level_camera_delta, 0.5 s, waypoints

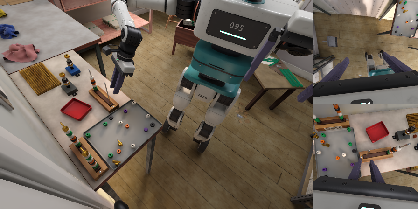R -156 543 501, -33 93 -18, -48 0 88, 31. L 338 274 294, 0 100 0, -87 0 49, 128. Base. Camera 667, 6 79 61, 100 -8 0

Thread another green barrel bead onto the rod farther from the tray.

R492543403500504499496 L500500500
